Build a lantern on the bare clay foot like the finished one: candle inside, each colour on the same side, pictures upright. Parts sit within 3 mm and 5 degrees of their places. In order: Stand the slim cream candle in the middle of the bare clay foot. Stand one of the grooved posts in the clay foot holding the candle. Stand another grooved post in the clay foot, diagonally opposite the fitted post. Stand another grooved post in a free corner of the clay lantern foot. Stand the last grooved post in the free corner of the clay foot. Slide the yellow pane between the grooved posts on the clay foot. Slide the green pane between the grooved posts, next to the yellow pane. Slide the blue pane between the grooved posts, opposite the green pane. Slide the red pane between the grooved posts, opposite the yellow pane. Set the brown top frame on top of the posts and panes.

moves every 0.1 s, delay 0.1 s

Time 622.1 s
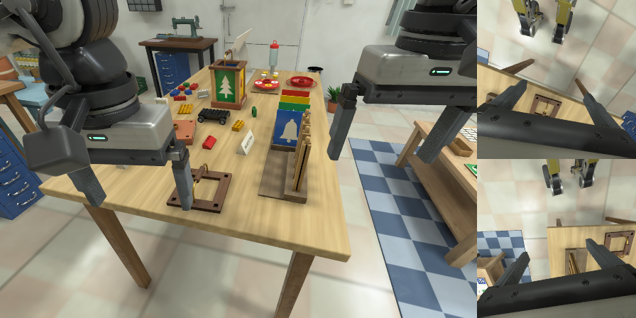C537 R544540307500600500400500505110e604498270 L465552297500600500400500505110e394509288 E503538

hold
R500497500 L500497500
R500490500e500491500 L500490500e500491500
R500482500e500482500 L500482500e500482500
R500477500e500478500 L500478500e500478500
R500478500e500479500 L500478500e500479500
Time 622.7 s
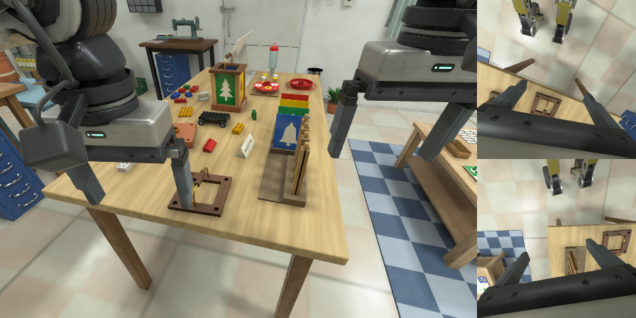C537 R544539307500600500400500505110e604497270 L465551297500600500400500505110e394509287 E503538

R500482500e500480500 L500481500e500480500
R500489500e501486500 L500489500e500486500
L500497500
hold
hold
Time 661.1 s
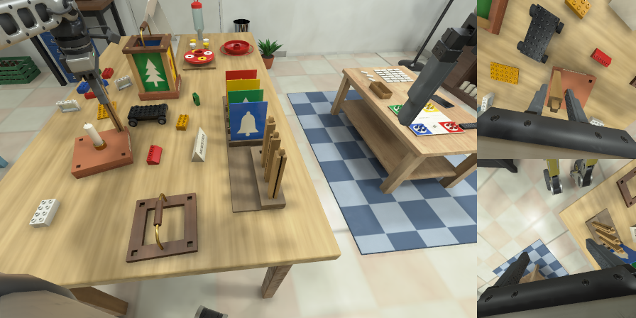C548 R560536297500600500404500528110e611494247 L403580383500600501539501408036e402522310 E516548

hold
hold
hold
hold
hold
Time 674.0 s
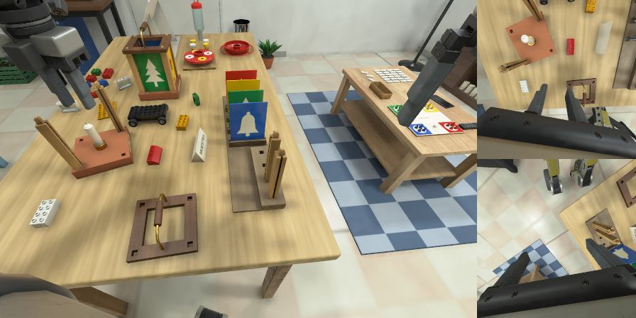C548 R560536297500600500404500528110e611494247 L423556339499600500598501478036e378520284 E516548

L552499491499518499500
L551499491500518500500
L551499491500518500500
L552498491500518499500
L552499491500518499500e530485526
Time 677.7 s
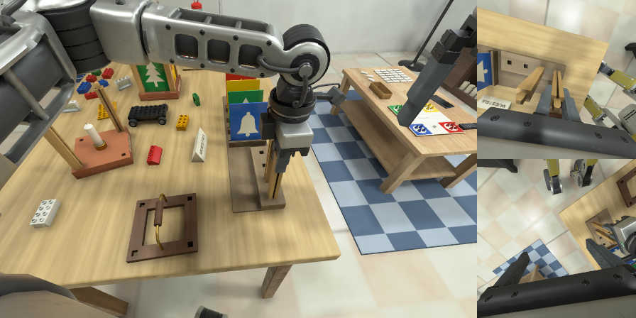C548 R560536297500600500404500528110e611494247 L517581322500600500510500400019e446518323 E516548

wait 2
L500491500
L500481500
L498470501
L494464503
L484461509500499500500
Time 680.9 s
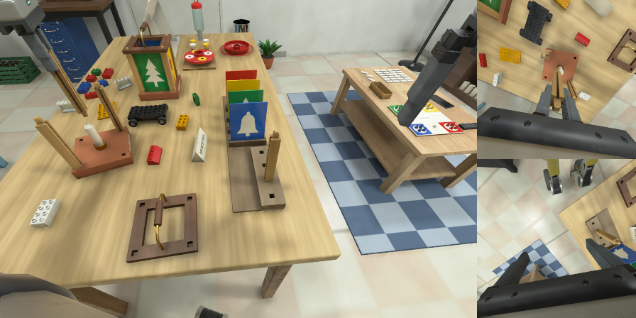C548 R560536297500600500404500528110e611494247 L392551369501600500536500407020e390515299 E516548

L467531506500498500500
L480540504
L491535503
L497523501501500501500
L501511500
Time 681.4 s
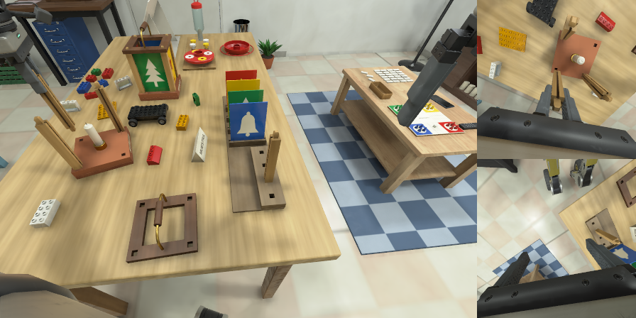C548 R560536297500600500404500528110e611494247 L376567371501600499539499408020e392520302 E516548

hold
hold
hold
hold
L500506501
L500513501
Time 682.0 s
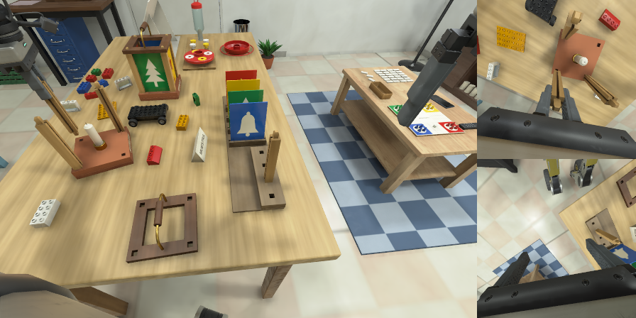C548 R560536297500600500404500528110e611494247 L376570371500600500539500408020e391521301 E516548

L500517500
L500517500
L500515500500500499500
L500513500
L500508500
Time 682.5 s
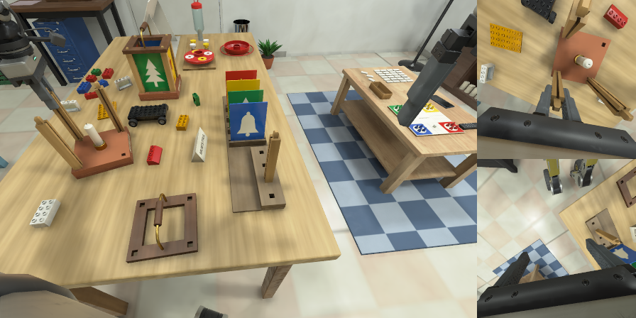C548 R560536297500600500404500528110e611494247 L376578372500600500539500408020e391524301 E516548

hold
hold
hold
L500503500500500500516
hold
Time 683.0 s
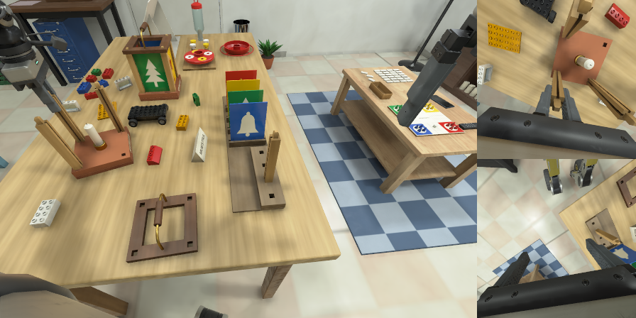C548 R560536297500600500404500528110e611494248 L376580372501600500539500408024e391525301 E516548

hold
hold
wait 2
R499493501500503500500 L500492500
R498487502500507500494 L500484500
R492485506500512500500 L500475499
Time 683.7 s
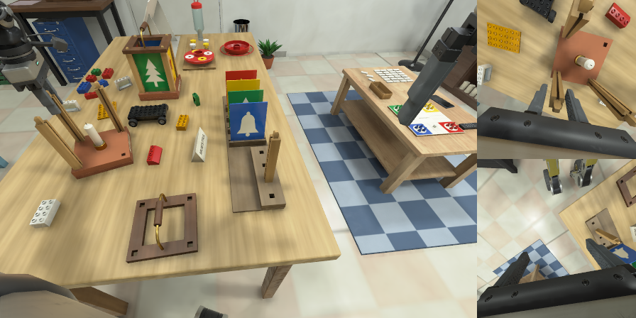C548 R560535297500600500404500529110e611493247 L376579371501600500539500408036e391524301 E516548

R486487511500515500489 L502471497
R479496518500517500500 L507473488
R473506522500518500489 L512480479
R470512525500517500500e475492525 L513486475
R469514526500517500488e473493525 L512491477e484499477
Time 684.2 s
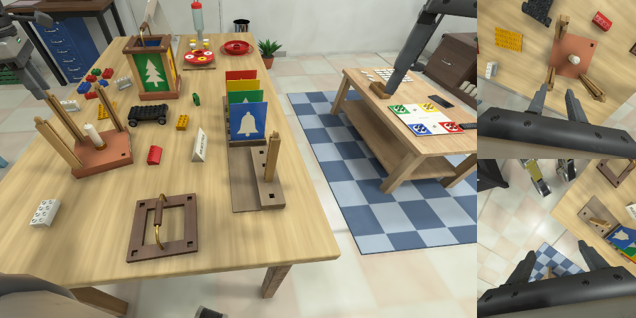C548 R553531303500600500415500552082e603488256 L378567368501600501539500408036e386521295 E516548

R469514526500517500500e472496525 L509499484
R469514526501517500489 L505506492
R469514527501517500500 L502506497
R470514527501517500489
R470515525500517501500
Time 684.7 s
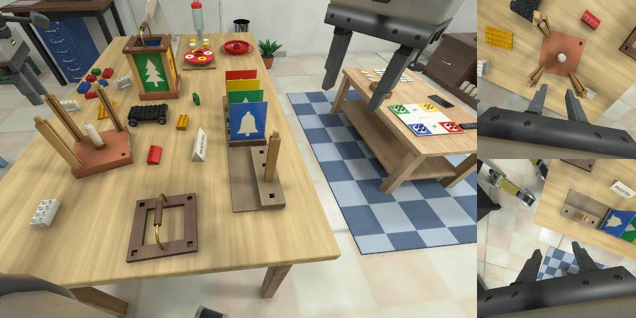C548 R534539319500600500439501579059e587486270 L383565359500600501539500408036e381521288 E516548

R471515524500517501493
R475519521501517500500
R479523518501517500496 L500501500
R484527514501517500500e481508511
R489530510500517500500 L500500500
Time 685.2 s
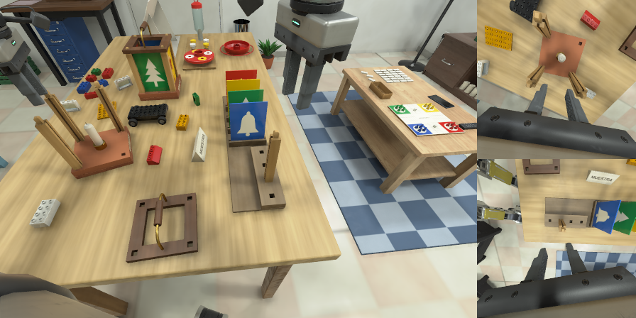C548 R520549331500600500467500594037e571491280 L383565359501600500539500408036e381521288 E516548

R494528505500515500500
R497525503501511500500
R499520501501506500500
R500514500
R500508499
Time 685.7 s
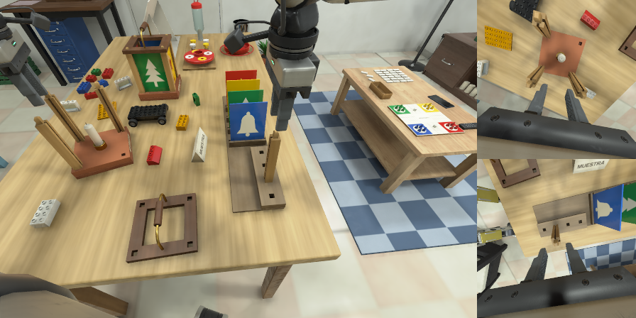C548 R516563334500600500490500600037e567496284 L383566359501600500539500408036e381521288 E516548

hold
hold
hold
hold
R501509501
R501519501
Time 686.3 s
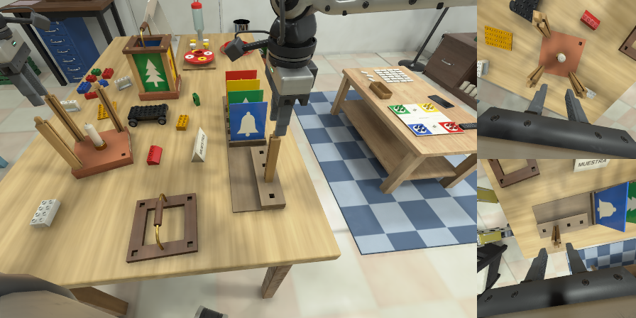C548 R516565334500600500491500600037e567497284 L383565359501600500539500408036e381521288 E516548

R500527500
R499530499
R500526500
R500517500
R500508500
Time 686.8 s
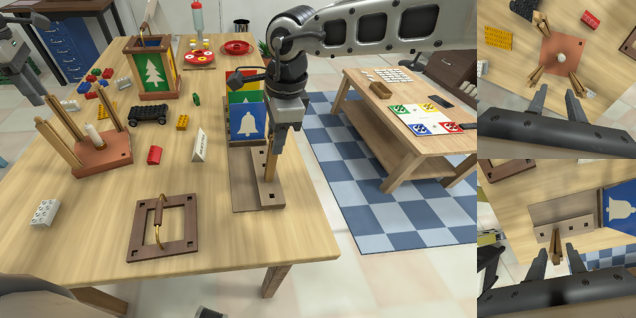C548 R516579334500600500491500600037e567503287 L383565359501600500539500408036e381521288 E516548

hold
hold
R500500500499500500475
hold
hold
hold
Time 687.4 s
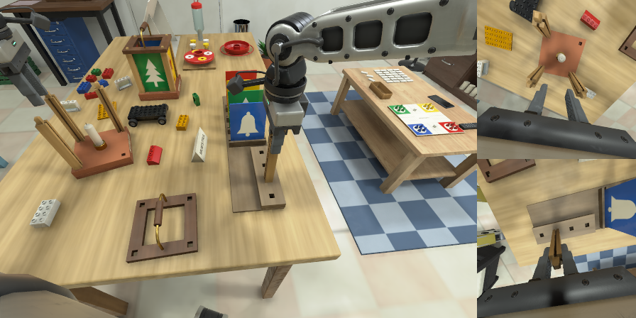C548 R516580334500600500491500600019e567505287 L383565359501600500539500408036e381521288 E516548

hold
hold
R500492500500500500490 L503493498
R501482500 L509488496
R503472501e501484494 L522489490
R507466502 L535495484
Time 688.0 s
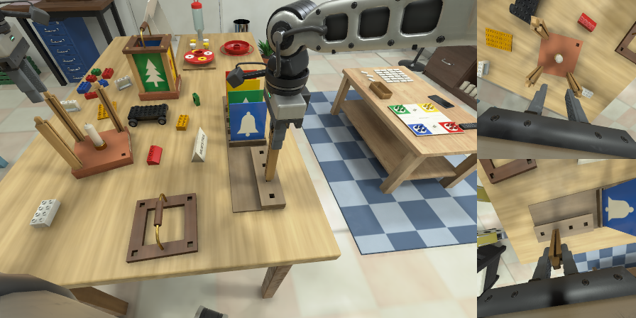C548 R517575334500600499490501600020e567503287 L386562358501600501539500408036e380521287 E516548

R517463504 L543498479
R528463507 L547499477
R536466509 L548499477
R538470509 L549499477
R535475508 L549499477
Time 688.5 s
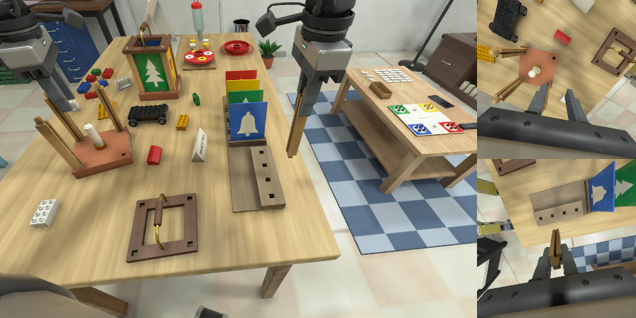C548 R530556338500600500491500600020e573495282 L410561346500600501539501408036e378522283 E516548

R529481507 L548499478
R519493505 L545499479
R510503503 L540501482e507492510
L527506488e505496508
L513509494e503499504
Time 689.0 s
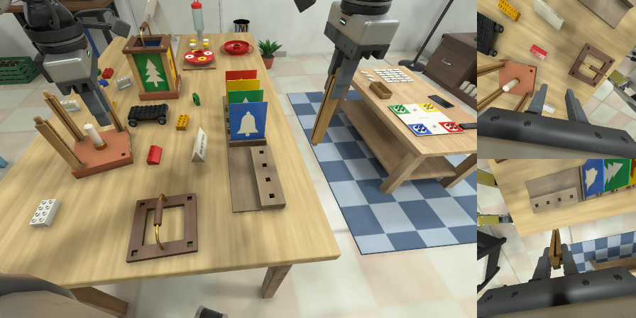C548 R541550340500600499491501600020e578494279 L432561336500600501539500408036e380520287 E516548

L504508497
hold
L500500500
R500500500
hold
B499500504
B499500512
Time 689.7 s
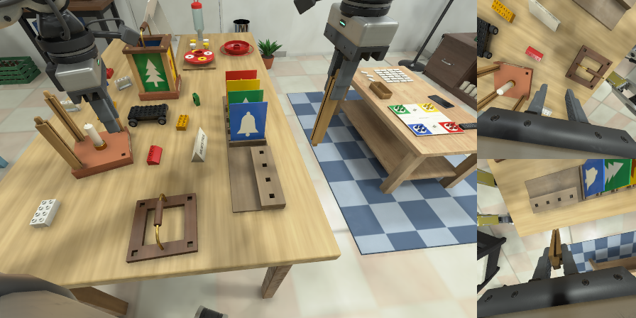C548 R541551340500600499490501600020e579494279 L435564334501600500539500408036e381520288 E516548

B499500521
B499500529
L499500500 B499500537
R499500500 B498500545
B498500552
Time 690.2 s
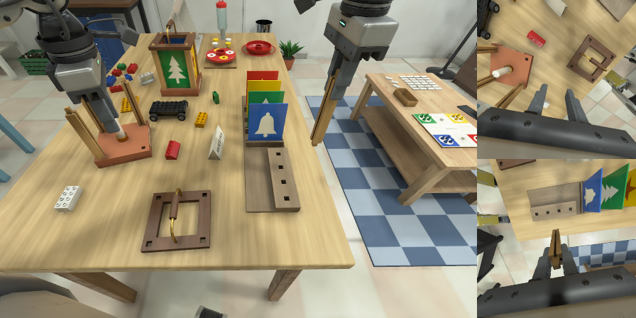C548 R541551340500600499491501600020e580494277 L435564334501600500539500408036e382520290 E516548

B498500558
B498500564
B497500569
R499500500 L499500499 B497500573
R499500500501499500500 B497500576
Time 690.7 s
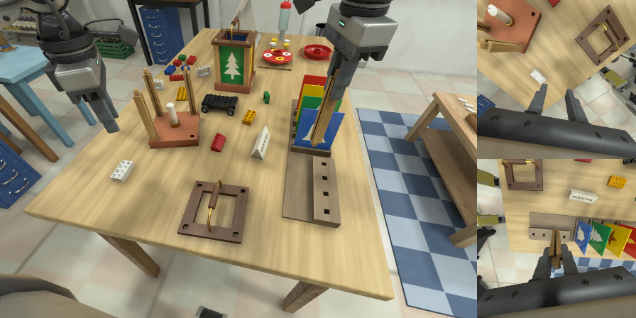C548 R541551340500600499491501600020e580494277 L435564334501600500539500408036e383520291 E516548

B497499579
R500499500 B497499581
B497500582
B497500582
B497500581
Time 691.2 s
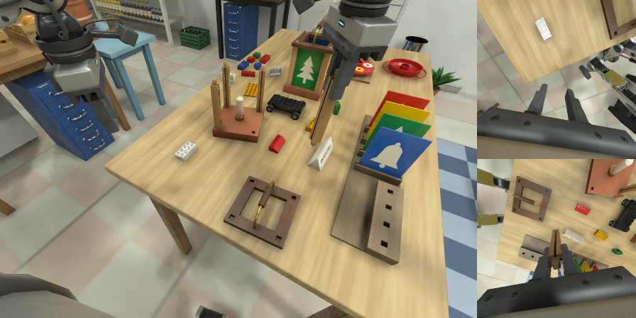C548 R541551340500600500490500599020e580494276 L435564334501600500539500408036e383520291 E516548

B497500578
B497500575
B497500572
B497500568
B498500562
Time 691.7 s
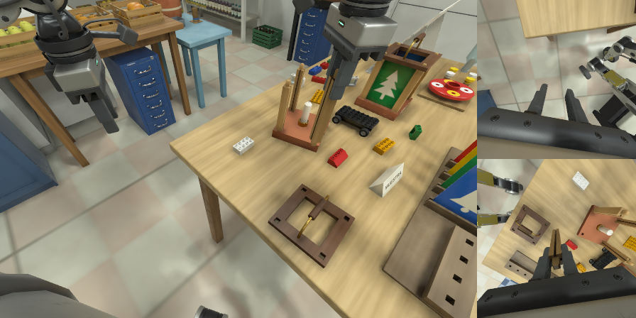C548 R541551340500600500490500599020e580494277 L435564334501600500539500408036e382520290 E516548

B498499556
R501500500 L501500501 B498499549
B498500542
B499500534
B499500526
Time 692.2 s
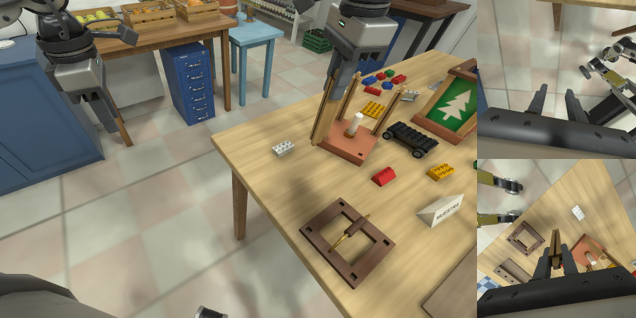C548 R541551340500600500490500599020e579494278 L435563334501600500539500408036e382520289 E516548

R501500500 B499500518
R501500499 L501500500 B500500510
R501500499500501501500
hold
hold
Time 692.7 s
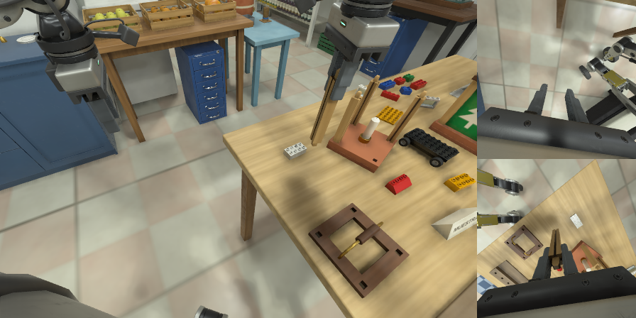C548 R541551340500600500490500600020e579494279 L435564334501600500539500408036e381520288 E516548

hold
hold
hold
E492499
E468497
E435495
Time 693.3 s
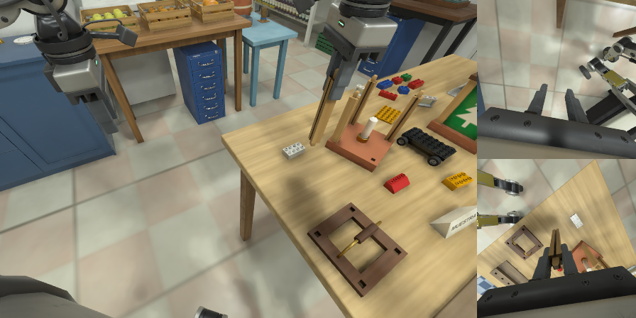C548 R540551340499600500490500599020e579494279 L435564334501600500539500408036e380520287 E516548

E405492
E391491
E395491
E419493
hold
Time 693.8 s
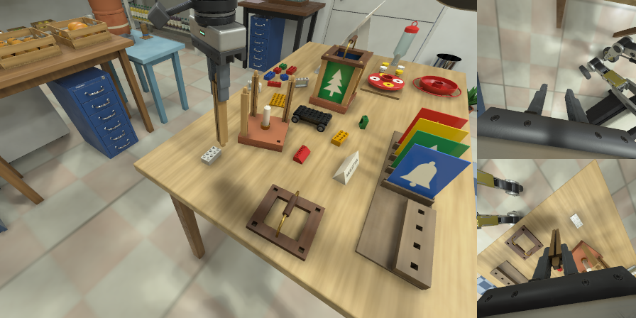C545 R482552347499600500443500582020e545495312 L392564290500600501579500439036e368521223 E487546

hold
hold
hold
hold
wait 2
R501492501500503500500
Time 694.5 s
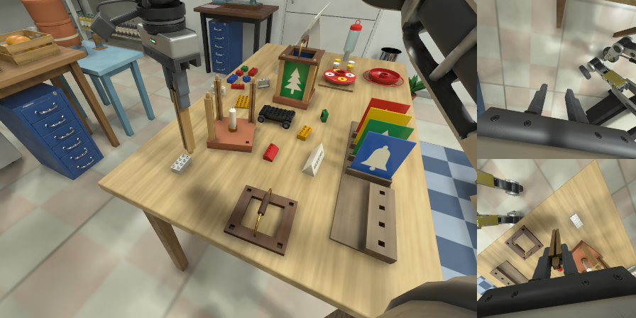C545 R468552345499600500434500575020e535495317 L386565277500600501586500448036e369521208 E480545

R503484503500507500500
R510484511500513500500
R519489521500517500500
R528501530500518500500
R533511535500518500500
